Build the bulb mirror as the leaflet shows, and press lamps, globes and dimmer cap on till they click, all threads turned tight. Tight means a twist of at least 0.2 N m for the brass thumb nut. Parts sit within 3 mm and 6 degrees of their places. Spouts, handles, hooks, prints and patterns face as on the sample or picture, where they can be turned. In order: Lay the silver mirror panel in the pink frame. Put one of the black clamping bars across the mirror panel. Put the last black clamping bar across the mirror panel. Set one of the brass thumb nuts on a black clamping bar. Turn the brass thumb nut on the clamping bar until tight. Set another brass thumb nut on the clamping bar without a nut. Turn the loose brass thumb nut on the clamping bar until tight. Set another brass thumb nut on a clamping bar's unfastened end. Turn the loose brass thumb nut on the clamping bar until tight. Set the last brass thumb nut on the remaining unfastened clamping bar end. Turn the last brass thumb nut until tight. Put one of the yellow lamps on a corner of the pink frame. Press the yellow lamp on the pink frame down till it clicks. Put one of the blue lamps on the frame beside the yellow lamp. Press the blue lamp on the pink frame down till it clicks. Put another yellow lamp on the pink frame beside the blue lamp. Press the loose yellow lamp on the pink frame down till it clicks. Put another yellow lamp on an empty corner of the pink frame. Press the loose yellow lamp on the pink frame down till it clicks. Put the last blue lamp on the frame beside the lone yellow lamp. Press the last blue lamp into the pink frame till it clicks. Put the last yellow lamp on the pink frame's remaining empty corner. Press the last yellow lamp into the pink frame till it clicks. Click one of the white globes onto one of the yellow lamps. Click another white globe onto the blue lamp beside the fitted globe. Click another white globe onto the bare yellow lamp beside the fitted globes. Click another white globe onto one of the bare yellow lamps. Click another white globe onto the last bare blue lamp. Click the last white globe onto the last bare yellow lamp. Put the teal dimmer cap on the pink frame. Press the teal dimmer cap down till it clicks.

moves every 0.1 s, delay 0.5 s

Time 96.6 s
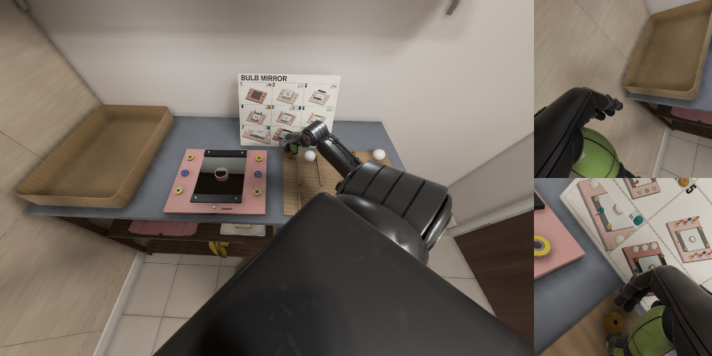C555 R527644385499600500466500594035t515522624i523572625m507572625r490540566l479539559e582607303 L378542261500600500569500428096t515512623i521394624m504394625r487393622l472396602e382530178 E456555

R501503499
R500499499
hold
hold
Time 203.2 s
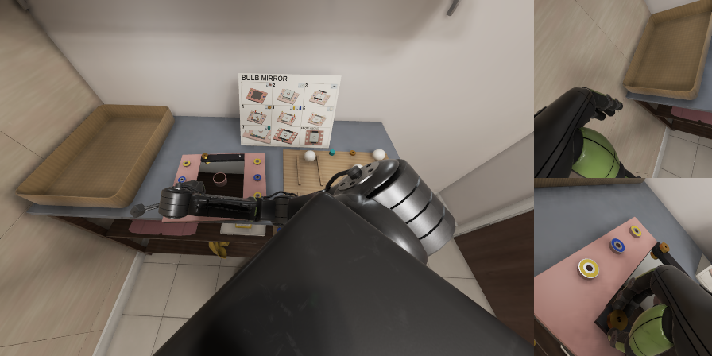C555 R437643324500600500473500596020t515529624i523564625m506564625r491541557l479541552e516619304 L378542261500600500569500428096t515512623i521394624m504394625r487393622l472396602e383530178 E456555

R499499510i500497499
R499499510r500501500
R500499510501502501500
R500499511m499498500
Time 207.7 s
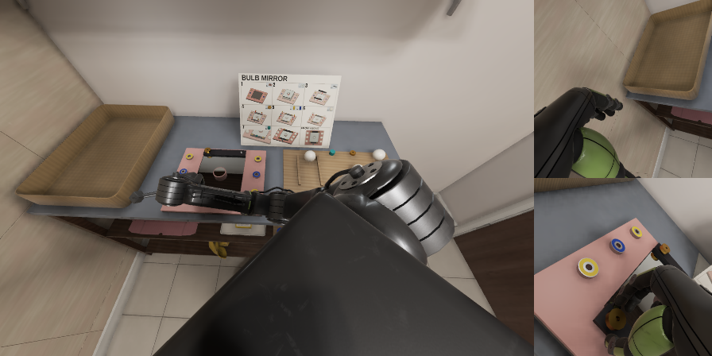C555 R434643332500600500479500598036t515521624i524573625m506572625r490541565l479539559e512617306 L378542261500600500569500428096t515512623i521394624m504394625r487393622l472396602e383530178 E456555

R501499502500451500500
R501499501499447500500e531479538
R501499501499446501500
R501499502500449501500
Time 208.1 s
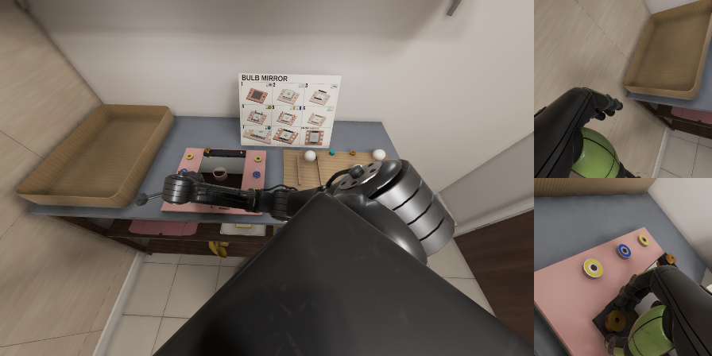C555 R433643333499600502462498592036t515521624i524573625m506572625r490540566l479539560e516617309 L378542261500600500569500428096t515512623i521394624m504394625r487393622l472396602e383530178 E456555

R500498502500460501500
R500498501499474501500
R501499500499485501500
R501499500500491501500
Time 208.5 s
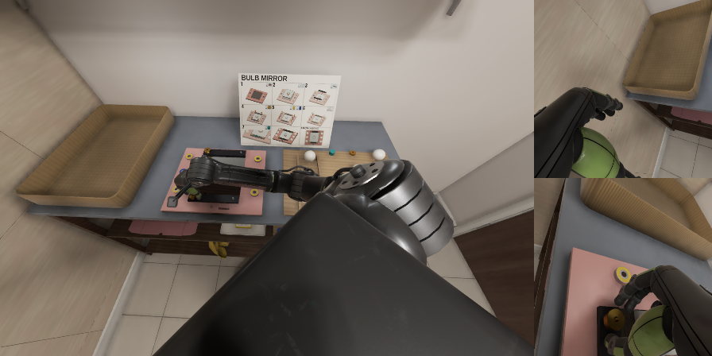C555 R433643333500600501409499542036t515522624i524573625m506572625r490540566l479539560e529612322 L378542261500600500569501428096t515512623i521394624m504394625r487393622l472396602e383530178 E456555

R501499499500495500500
hold
hold
hold
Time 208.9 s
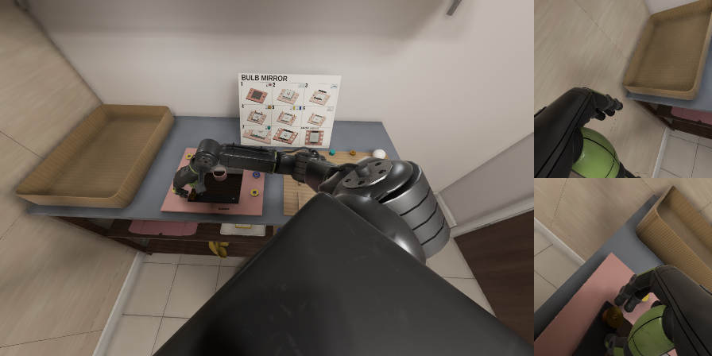C555 R433643333498600500400498490036t515522624i524573625m506572625r490540566l479539560e532602332 L378542261500600500569500428096t515512623i521394624m504394625r487393622l472396602e383530178 E456555

R502499497t500505500i500495500m500496501
R502499495
R502499496t500505500i500495500m500496500
Rt500505500i500495500m501495500
R501499499500501500500t500504500i500495500m501495500
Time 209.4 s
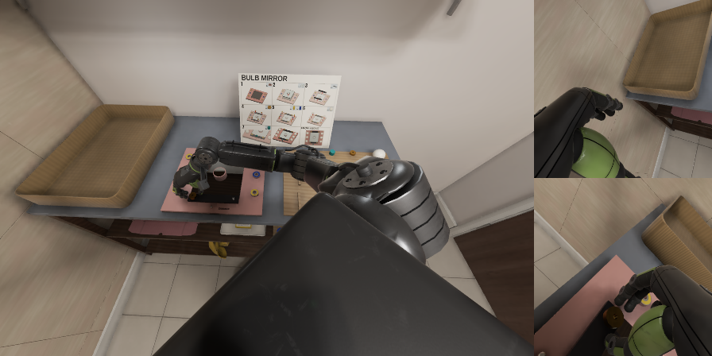C555 R433643333498600500401498484036t515522624i524573625m506572625r490540566l479539560e531601333 L378542261500600500569500428096t515512623i521394624m504394625r487393622l472396602e383530178 E456555

R501499500500503500500t500504500i500495500m500495500
R501499500500505500500t500499500i500500499m500494500
R501499500500508500500t500506498i499496499m500497499
R501499500500511500500t502518494i499491497m500493496r500500498l500500498
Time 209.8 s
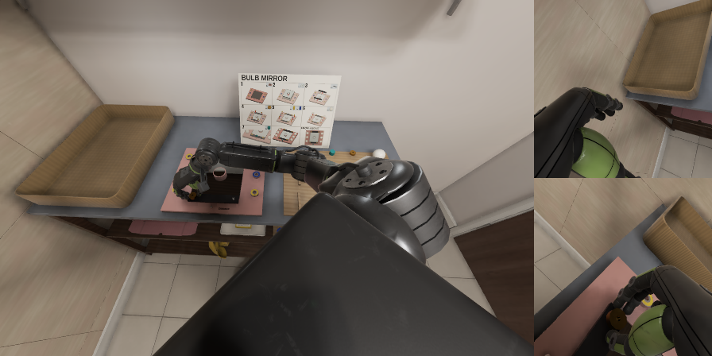C555 R433643332498600500401498484026t515527624i524567625m506568625r490540566l479539560e532602333 L378542261500600500569500428096t515512623i521394624m504394625r487393622l472396602e383530178 E456555

R502499499500513500500t503528490i498486496m499490494r500500497
R502499499500513501500t503522493i498489497m499491496r500500497l501500497
R501499500500513501500r500500497
R501498500500513500500t505521493i498489496m500490496r500500497l501500498
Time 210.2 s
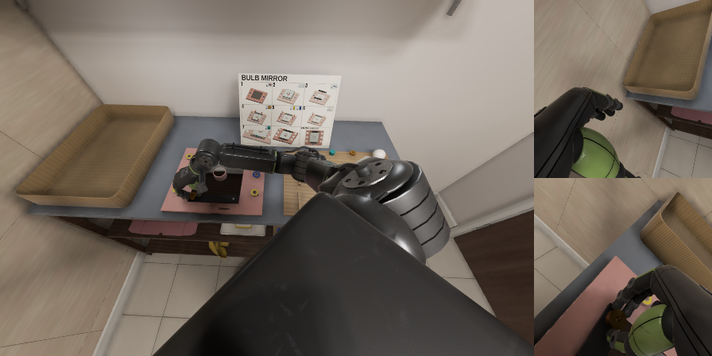C555 R433643332498600500401498490022t515527625i524565625m506563626r490540566l479539560e532602332 L378542261500600500569500428096t515512623i521394624m504394625r487393622l472396602e383530178 E456555

R501499500500512500500t507524491i498487496m500489495r500500497l500500498
R501499501500507500500t508527490i498486495m499487494r500500497l500500498
Rt509528489m499486494r500500497l500500498
Rt510528489i497486495l500501498
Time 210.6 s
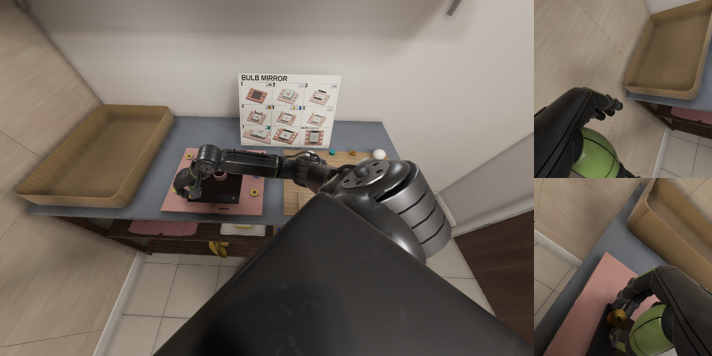C555 R433643332498600500400498509019t513530624i524564625m506563625r490540563l479539557e533605330 L378542261500600500569500428096t515512623i521394624m504394625r487393622l472396602e383530178 E456555

Rr500501498l500501498
R501499501501501500500l500501498
R502499500501505500500
R502499500500509500500t511529489r499501499l500501499
